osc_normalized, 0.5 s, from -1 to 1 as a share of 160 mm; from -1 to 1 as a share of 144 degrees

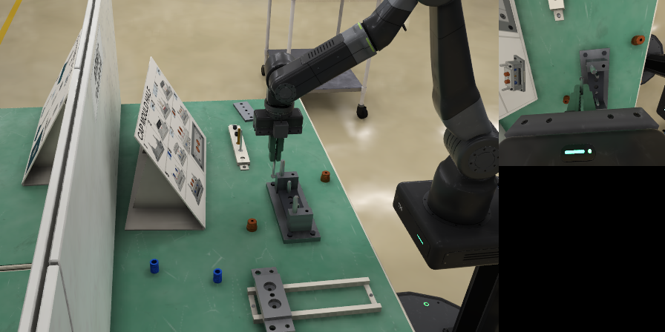R 505 -129 143, 0 -1 -100, -100 1 0, 4. Base. Camera 797 1026 917, -16 -81 -56, -99 17 4

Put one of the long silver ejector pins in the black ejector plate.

[-0.241, 0.423, -0.177, 0.000, 0.000, 0.000, 1.00, 0.000, 0.000, 0.000]
